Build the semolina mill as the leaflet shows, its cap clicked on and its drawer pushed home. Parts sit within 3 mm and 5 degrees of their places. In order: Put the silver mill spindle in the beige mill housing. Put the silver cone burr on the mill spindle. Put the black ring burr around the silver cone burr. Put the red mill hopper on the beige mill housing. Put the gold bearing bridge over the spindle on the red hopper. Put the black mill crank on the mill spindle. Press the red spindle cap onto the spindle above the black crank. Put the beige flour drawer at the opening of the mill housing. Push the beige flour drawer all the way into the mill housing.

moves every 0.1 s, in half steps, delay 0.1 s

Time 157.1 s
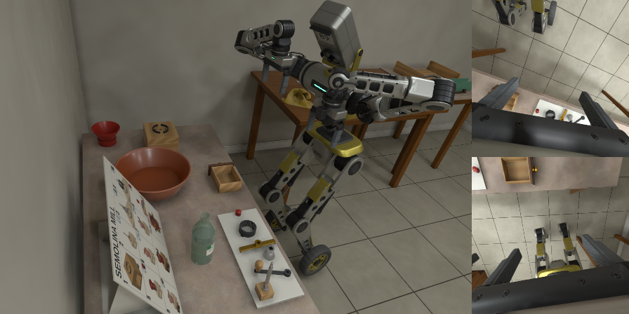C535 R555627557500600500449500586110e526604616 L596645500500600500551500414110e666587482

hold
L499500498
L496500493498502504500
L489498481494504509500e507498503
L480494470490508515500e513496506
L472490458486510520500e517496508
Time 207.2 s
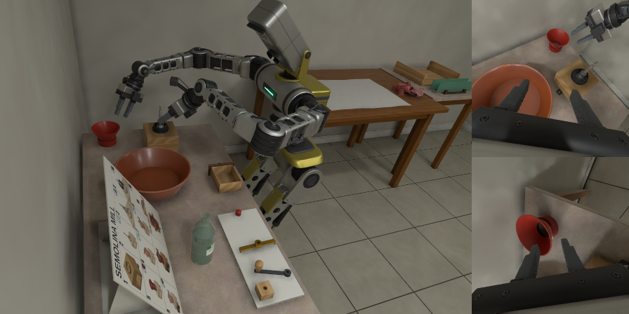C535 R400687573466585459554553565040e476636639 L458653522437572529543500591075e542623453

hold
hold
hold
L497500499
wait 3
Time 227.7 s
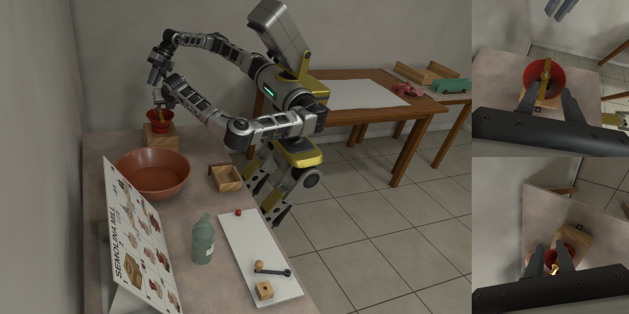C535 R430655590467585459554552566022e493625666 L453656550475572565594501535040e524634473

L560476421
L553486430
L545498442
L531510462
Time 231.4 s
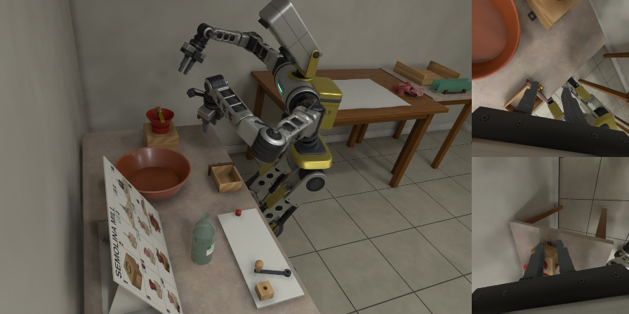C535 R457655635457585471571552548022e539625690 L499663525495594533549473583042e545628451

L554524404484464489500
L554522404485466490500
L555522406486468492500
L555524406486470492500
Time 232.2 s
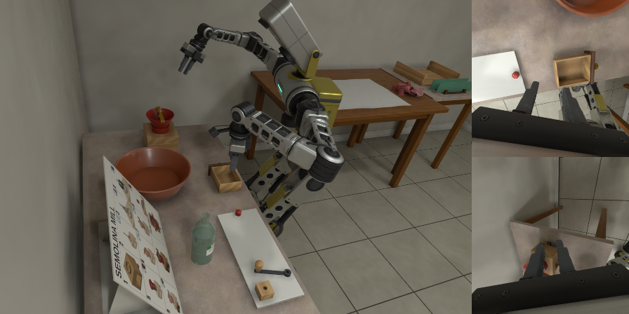C535 R457655635457585471571552548022e539625690 L523673484496599511499489599042e586630439

Re501500502 L555524406486472497500e590506513
L555524406487470498500e586508518
L553524407486468499500e582504523
L555524406486466499500e574500525
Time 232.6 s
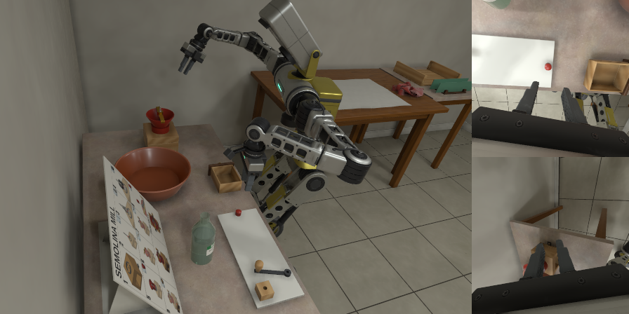C535 R457655635457585471571552548022e539625690 L535678463497600501476498597042e606631442

L553524407484464500500e565498526
L553524407483462503500e560496529
L553526407483460503500e554494528
L552526405483458506500e547496528
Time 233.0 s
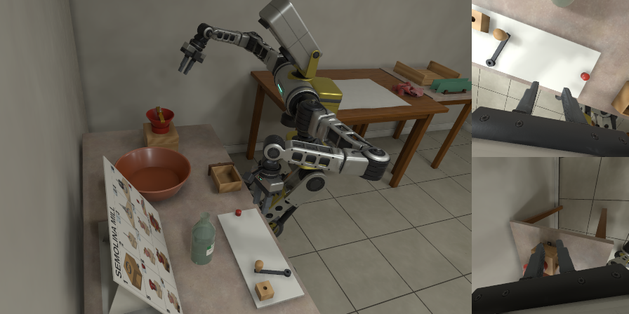C535 R457654635457585471571552548022e539625690 L547684443498599489451508587042e621631448

L552528405479454508500e541500524
L552528405478450511500e535504523
L548528410476446515500e529504520
L544528419473444517500e524508516
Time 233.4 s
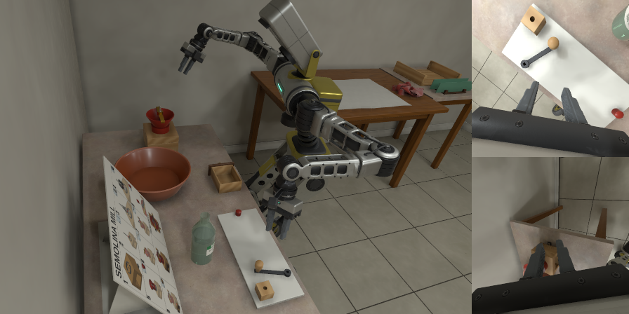C535 R457654635457585471571552548022e539625690 L559690422498597474424515563042e630631454

Re500500500 L536526432473444521500e518514515
L527524444473444526500e513516513
L518520461473446526500e511520510
L510516475477454523500e507524508
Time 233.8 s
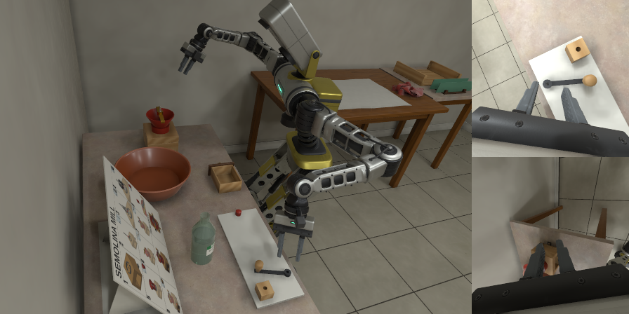C535 R457654635457585471571552548022e539625690 L567696407499590456403510523042e634633457

L503510489486472516500e505514504
Le500504500
hold
L500498500500500500500
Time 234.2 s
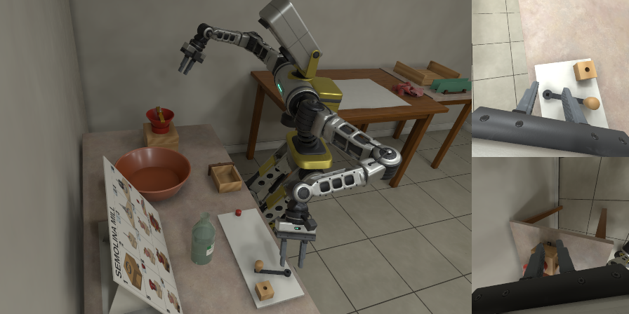C535 R457655635457586471571552548022e539625690 L569698403500584446400500500042e635636458

L500502500
L499512503
L499524503
L499532503
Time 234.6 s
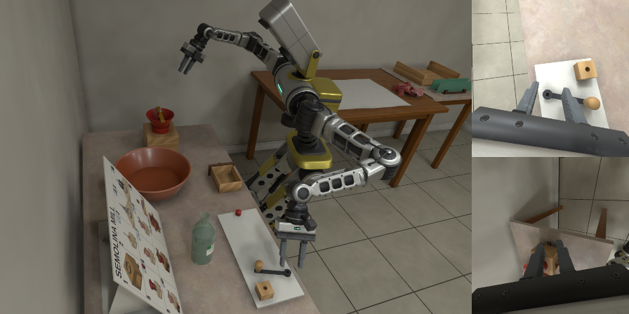C535 R457655635457585471571552548022e539625690 L569699404500584446400500500042e635636458

L501538502
L501532502
L500522500
L498510501
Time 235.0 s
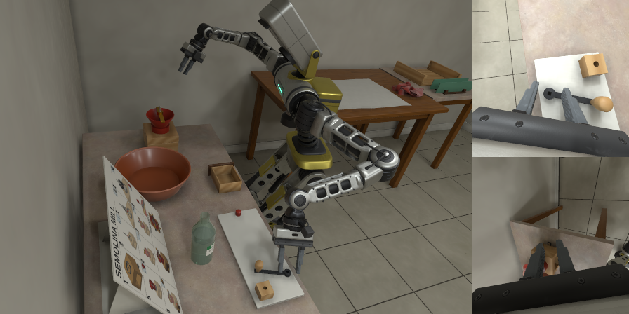C535 R457655635457585471571552548022e539625690 L569706404500584446400500500042e633637457

hold
hold
L500500500500500500460
L500500500500500500460
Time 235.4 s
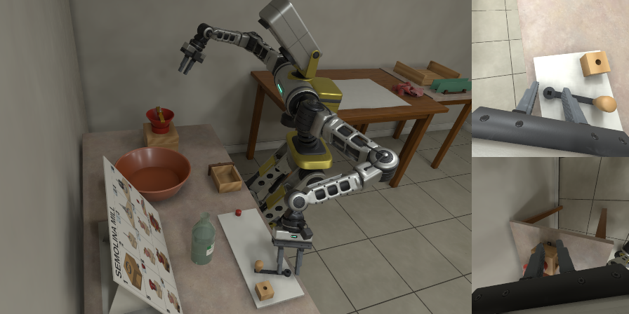C535 R457655635457585471571552548022e539625690 L569708404500584446400500500042e633637457

L500500500500500500469
hold
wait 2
L500486500
L498470501500504500500
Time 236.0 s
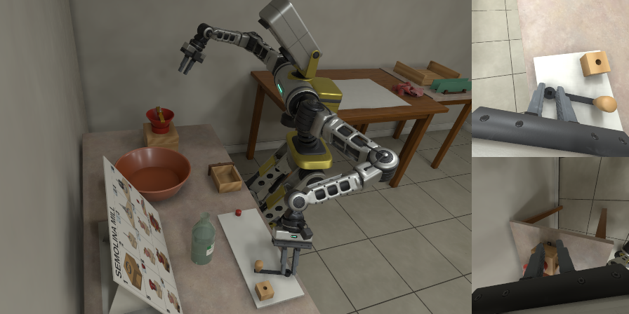C535 R457655635457585471571552548022e539625690 L569708404500584446400500500021e633637457

L489452509500514500500e518498515
L479438520500520500500e518492515
L467430534500522500500e510488508
L454428547500522500500
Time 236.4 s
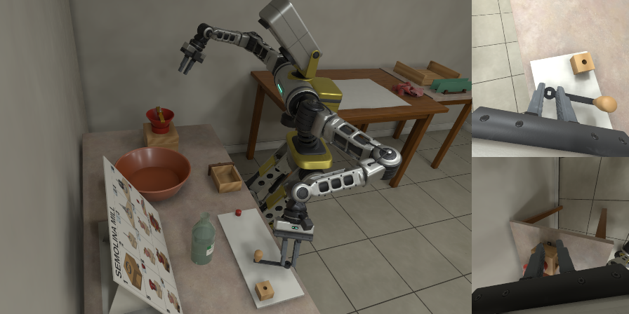C535 R457654635457585471571552548022e539625690 L566698406495584446400500509021e635636459

L443432556500522500500
L437438562500520500500
L435442566501518502500
L434446568501516502500e457502468
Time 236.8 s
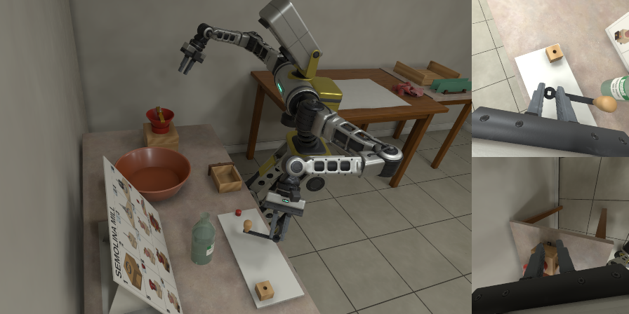C535 R457655635457585471571552548022e539625690 L555683418487584447403501525021e633633457

L432450569500514500500e440504459
L429454569500514500500e426500456
L430456570500514500500
L430456570500512500500
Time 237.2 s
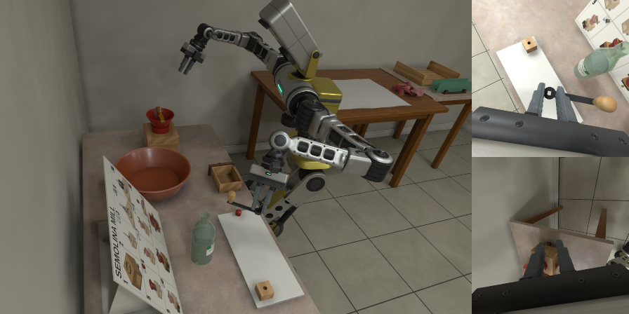C535 R457655635457586471571552548022e539625690 L540672433481584449407501536021e621633449

L430458573500512500500
L430460573501512502500
L430460573501512502500
L430462573500512500500
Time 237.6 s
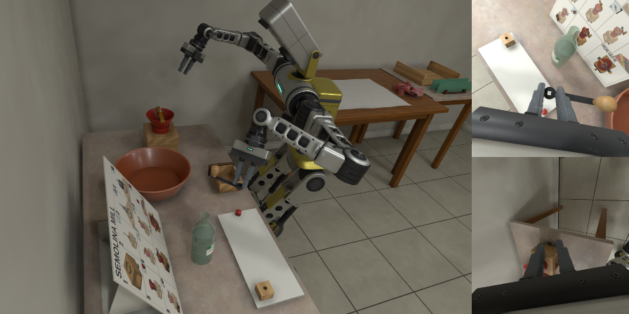C535 R457655635457586471571552548022e539625690 L525663449476584451410500545021e599631441

L428464574500514500500
L429466576500516500500e388474512
L430468578501516502500
L429472580501516502500
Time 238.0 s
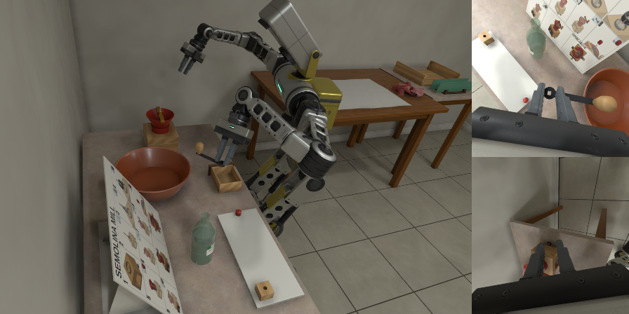C535 R457654635457586471571552548022e539625690 L509655465472584454416501554021e574627440

L432476584500516500500e403462538
L433478585500516500500e418444543
L434480584501518502500e430438550
L435484586501518502500e436442553
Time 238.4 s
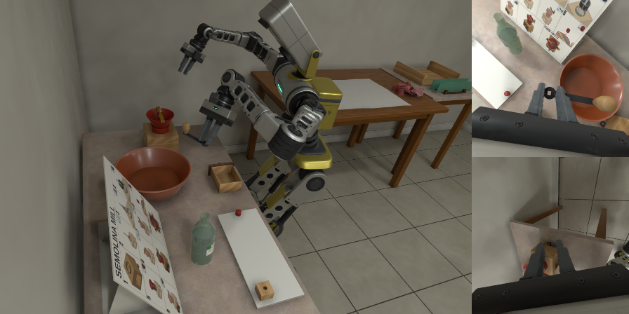C535 R457655635457586471571552548022e539625690 L494649483467584457422501563021e552618448

L436488588501518502500e436454560
L437492590501518502500e437470562
L438496591501518502500
L439500593501520502500
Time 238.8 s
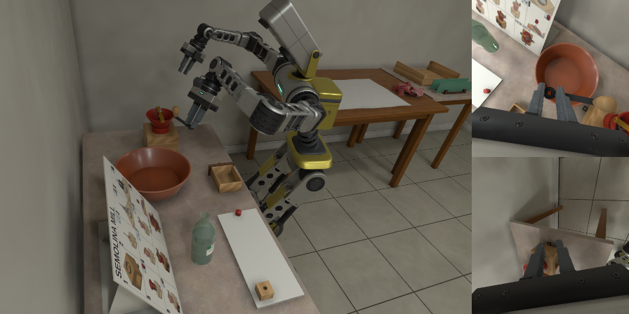C535 R457655635457586471571552548022e539625690 L480646502461584462431501573021e538608461

L442504594500520500500
L443508595500518500500
L446514596501518502500
L449516597501520502500
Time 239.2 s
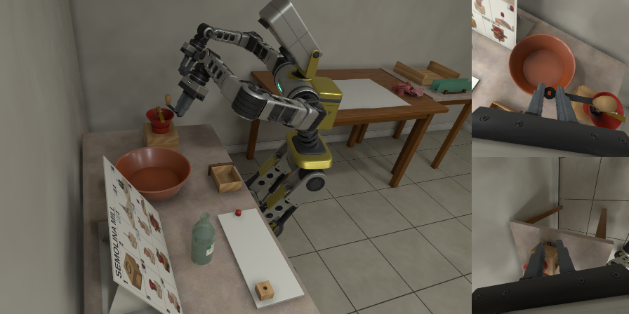C535 R457655635457586471571552548022e539625690 L467647522457584467442502581021e525607477

L450520596503520501500
L453524596503518501500
L457528591501518502500
L461530587501518502500
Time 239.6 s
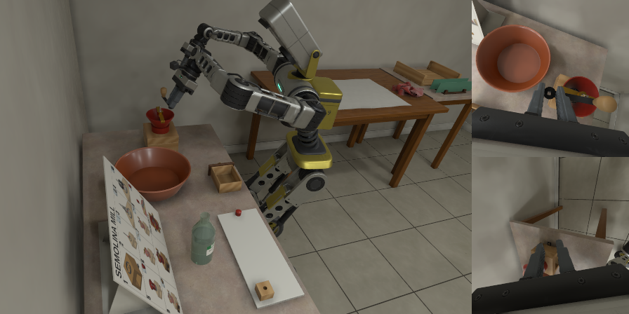C535 R457655635457586471571552548022e539625690 L457651543453584474453501588021e517609494

L469528573501514502500
L476524557500512500500
L484518540500508500500
L490512525501506502500
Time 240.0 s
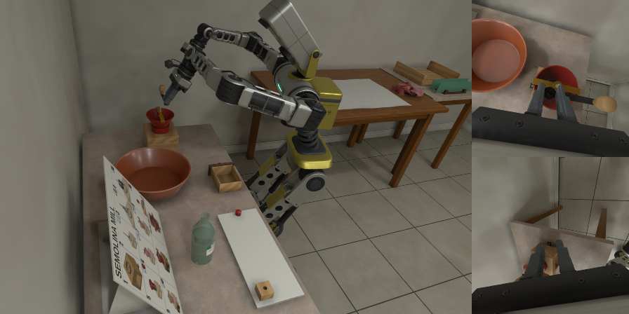C535 R457655635457586471571552548022e539625690 L450657559450584479463501593021e513613508

L496504512
hold
hold
L497500499
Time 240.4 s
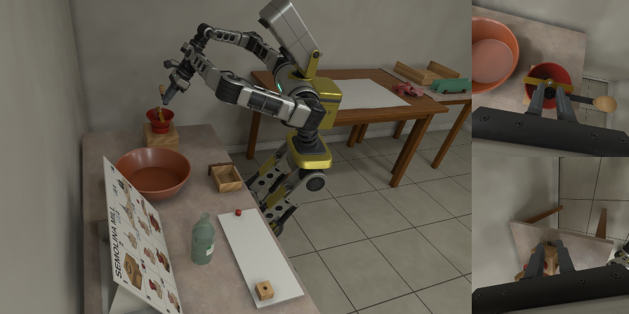C535 R457655635457585471571552548022e539625690 L448659563449584481466501594021e513614511

L495500499
L492500498
L491500496
L490502495
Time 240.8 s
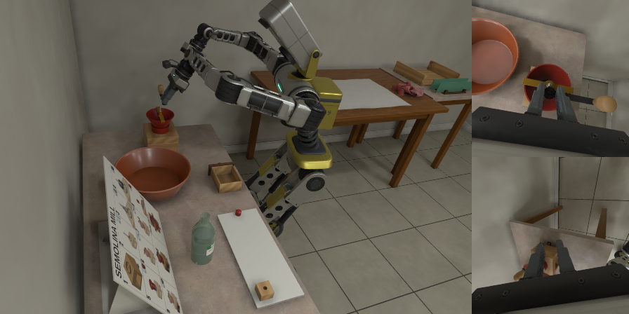C535 R457655635457585471571552548022e539625690 L447659562449584481465501594021e513615511

L488502496
L489500497502498499500
L491500496
L491500496
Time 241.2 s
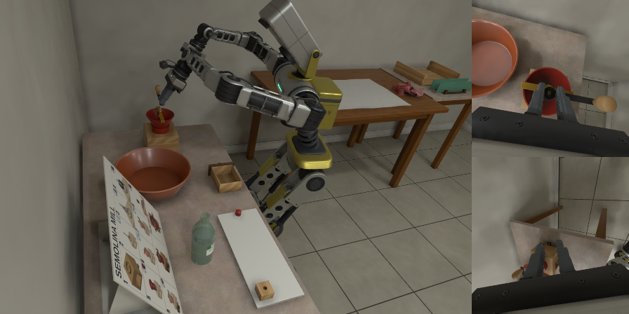C535 R457655635457585471571552548022e539625690 L445659562450584481465500594021e512615512

L488500496
L492504498
L497508499
L500508500
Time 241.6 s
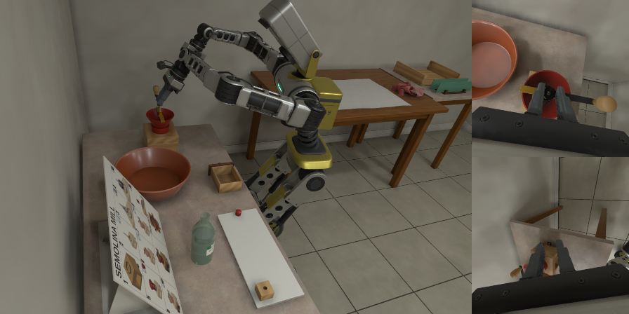C535 R457655635457585471571552548022e539625690 L443660561450584481465500594021e512616513

L500508500
L500510500
L500512500
L500510500
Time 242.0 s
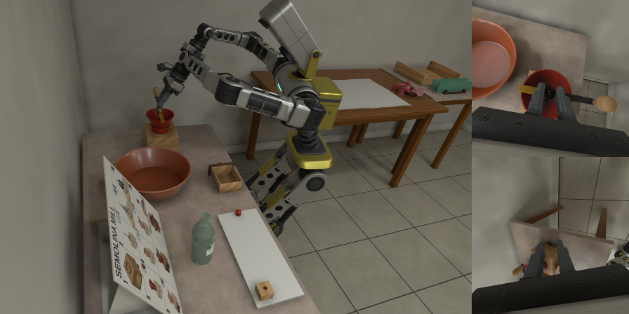C535 R457655635457585471571552548022e539625690 L443662561449584481465500594021e512617513

L500510500
L500510500
L501510502
L501508502
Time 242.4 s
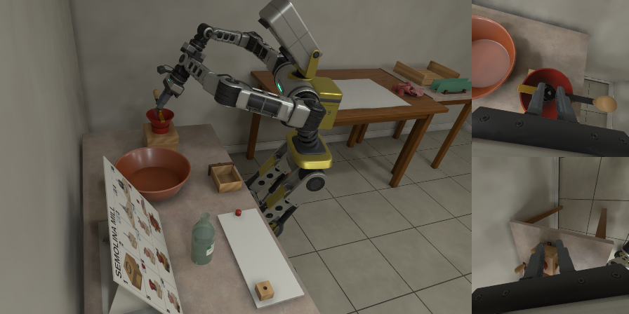C535 R457655635457585471571552548022e539625690 L443664561450584481465500594021e512618512

L500508500
L500508500
L500508500
hold
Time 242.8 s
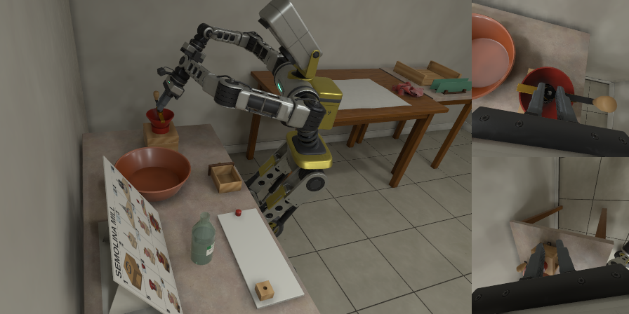C535 R457655635457585471571552548022e539625690 L443666561449584481465500594021e512619512

hold
L500500500
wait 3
L500500500500500500517
hold
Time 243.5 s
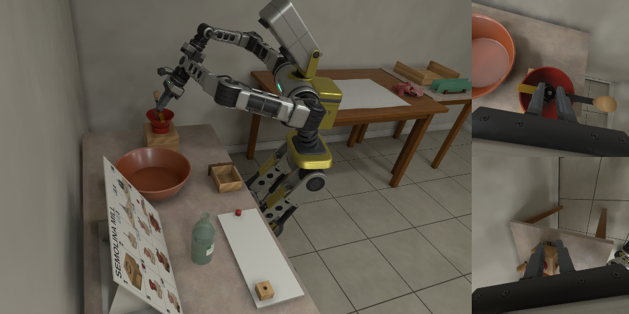C535 R457655635457585471571552548022e539625690 L443666561449584481465500594021e512619512

hold
L500494500
L500482500
L503464493500506500500
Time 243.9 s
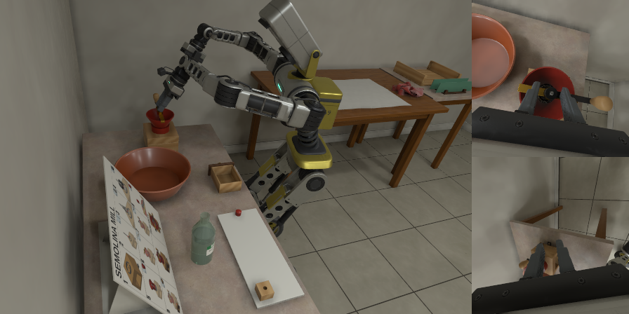C535 R457655635457585471571552548022e539625690 L443665561450584481465500594038e512619512

L510448485500516500506
L525450464500522500500
L543466439500526500500
L554488420500524500500
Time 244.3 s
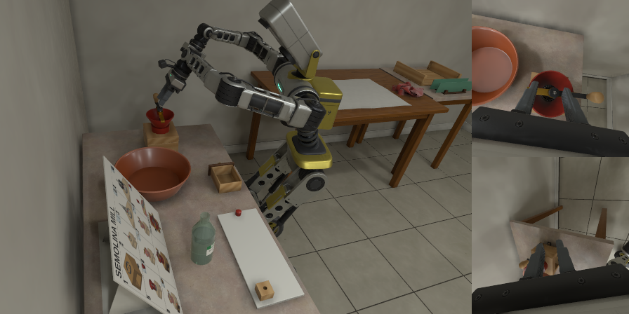C535 R457655635457585471571552548022e539625690 L446656557448584486474500597044e513614504

L560506414500520500500
L560520414500516500500
L560528414501514497500
L557534414501514497500
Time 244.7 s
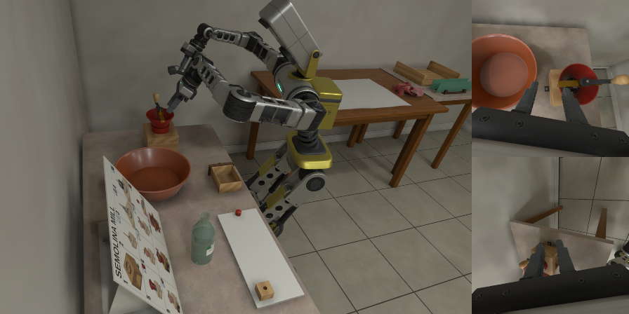C535 R457655635457585471571552548022e539625690 L458656540445583494490500599044e522614479

L557538414499512498500
L559542415499510498500
L558542418499512498500e585524420
L558542418500512500500e593524430
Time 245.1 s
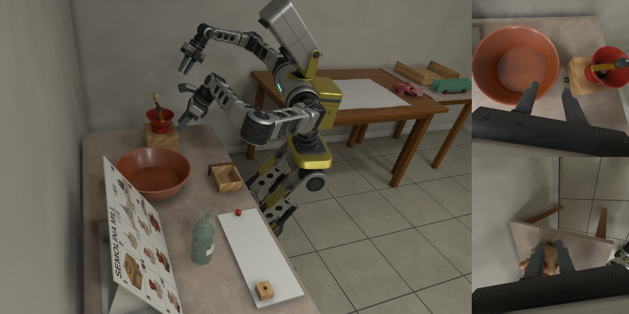C535 R457655635457585471571552548022e539625690 L471663521445584499499500600044e536620459

L559542420502512499500
L562542420501512497500
L563542422499512498500
L564542424500512500500
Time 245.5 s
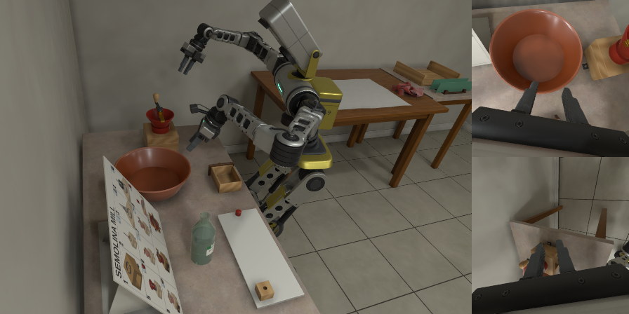C535 R457655635457585471571552548022e539625690 L484672504446584505509500600044e559626444

L565542426500514500500
L568542426500514500500
L570542430500514500500
L573542432499516498500
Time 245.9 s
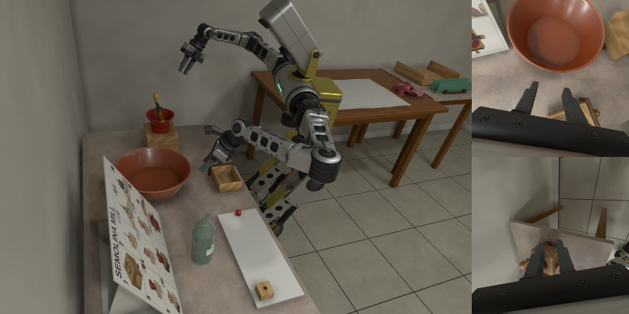C535 R457655635457585471571552548022e539625690 L498682487446584510519500598044e586631439

L574542434499516498500e613506525
L578542439500516500500e606504532
L576542444500518500500e593498534
L570538453500516500500e575498534
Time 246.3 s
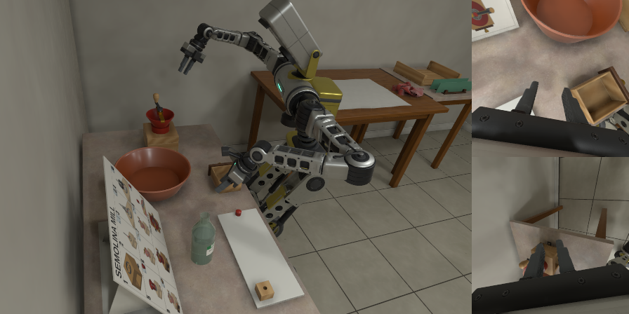C535 R457655635457585471571552548022e539625690 L515691473448584517530500595044e611633444

L560530464500514500500
L547522476499512498500
L533514485499508498500
L518508491500504500500
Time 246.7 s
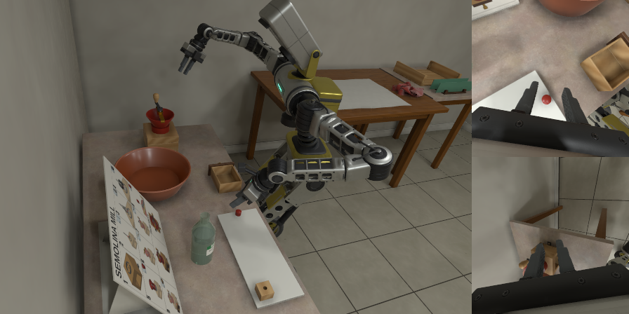C535 R457655635457585471571552548022e539625690 L528697465450584522540500592044e625632451

hold
L500502500
hold
L500500500
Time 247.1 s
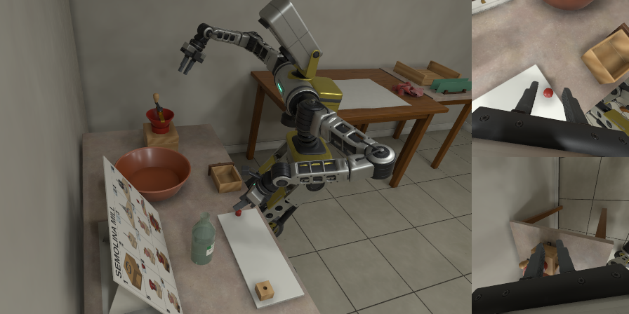C535 R457655635457585471571552548022e539625690 L530698464450584523541500591044e627632452

L500506500
L499518503
L498532501
L500540500
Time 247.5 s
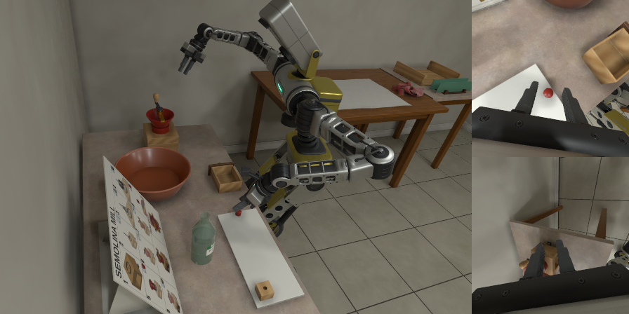C535 R457655635457585471571552548022e539625690 L530700464450584523541500591044e626632451

L500536500
L500526500e488506496
L500516500e496506498
hold
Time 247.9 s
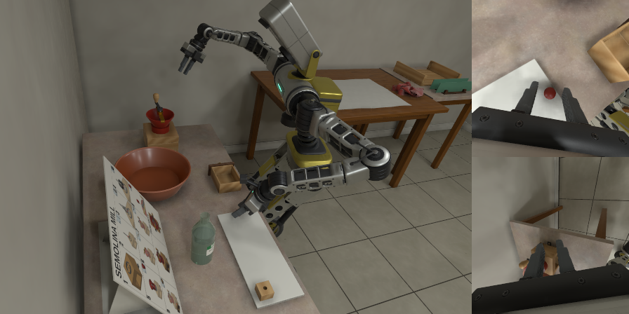C535 R457655635457585471571552548022e539625690 L530708464450584523541500591044e623632449

hold
L500500500499500498460
L500500500499500498460
L500500500500500500460
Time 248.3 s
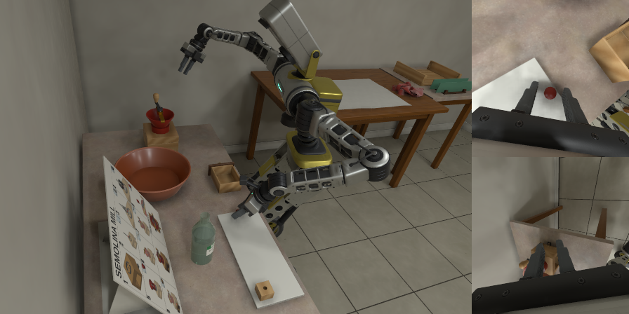C535 R457655635457585471571552548022e539625690 L530709464451584523541500591043e623632449

L500500500500500500480
hold
hold
L499486503
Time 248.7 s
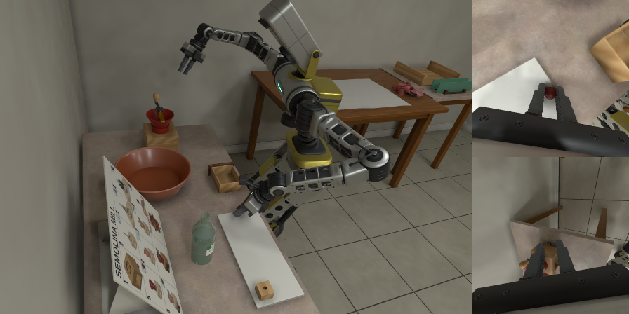C535 R457655635457585471571552548022e539625690 L530709464451584522541500591020e622632449

L496470505
L484458517
L471452534
L457448552
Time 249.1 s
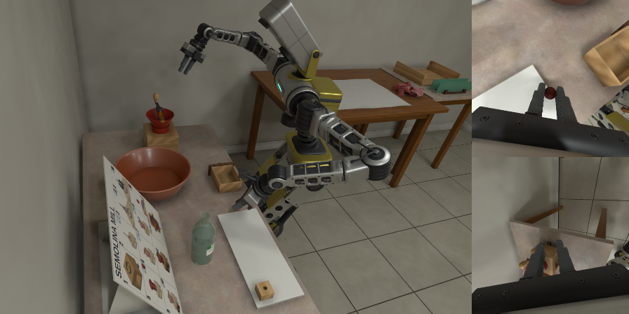C535 R457655635457585471571552548022e539625690 L528702467451584522541500591020e623632450

L445448564e447510474
L438450571
L435452574
L435456577
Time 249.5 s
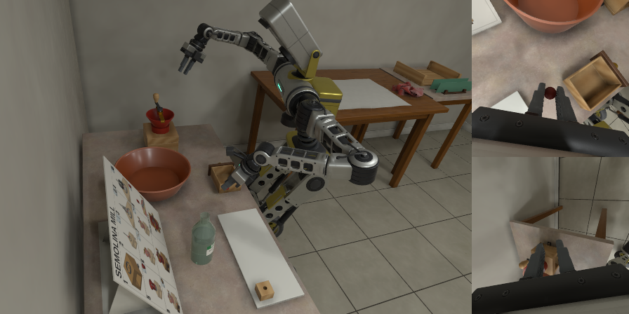C535 R457655635457586471571552548022e539625690 L516691481451584522541500591020e612633444

L435458577501500502500
L435458577
L435460577
L435462577
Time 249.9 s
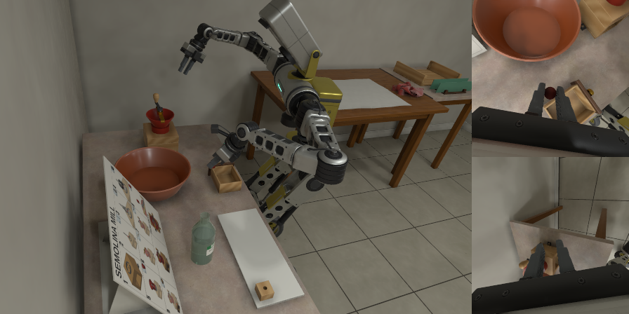C535 R457655635457586471571552548022e539625690 L501681498451584523542500591020e587632439

L435462577e377474525
L433462578
L433464578
L433466578
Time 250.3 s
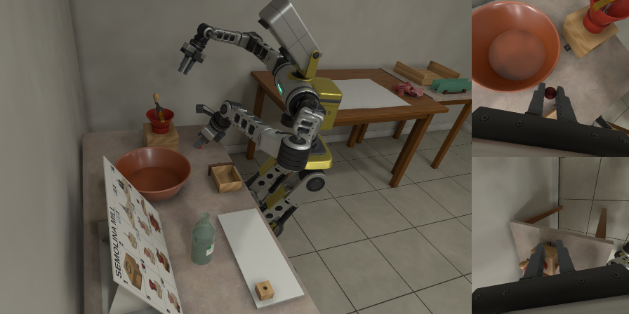C535 R457655635457586471571552548022e539625690 L487673515451584522541500591020e560627444

L433464578
L434464580
L434466580
L433468578
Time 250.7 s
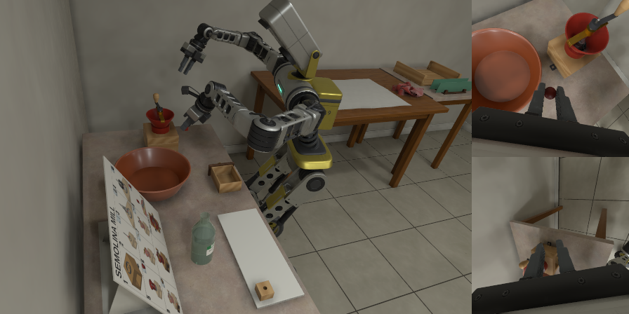C535 R457655635457586471571552548022e539625690 L472666532451584523541500591020e539622456

L433470578e434476580
L433472578
L436476576
L443486568
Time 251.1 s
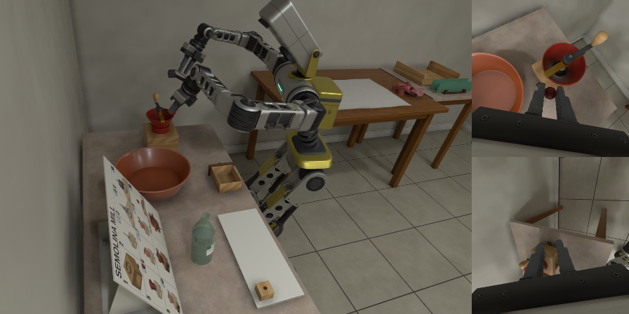C535 R457655635457585471571552548022e539624690 L457659549451584523541500591020e524617474

L451494553
L466504537
L482512520500498500500
L491510508
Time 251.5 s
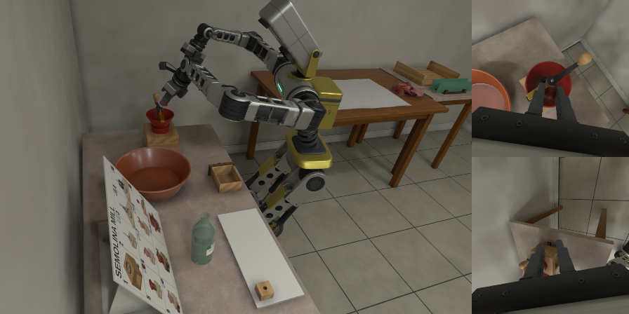C535 R457655635457586471571552548022e539624690 L448659560451584523541500591020e517617488

hold
hold
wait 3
L496500500
L492502502
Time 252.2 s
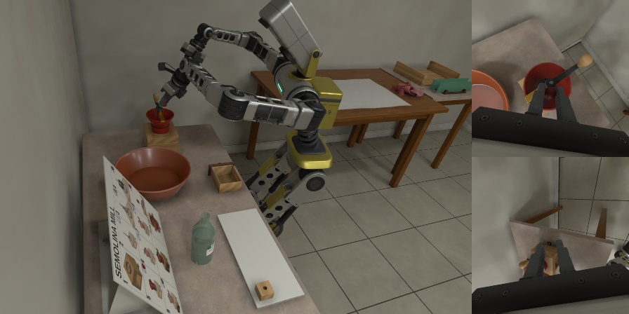C535 R457655635457585471571552548022e539624690 L448660561451584522541500591020e516618489

L490502506
L490500506
L490500506
L490500506
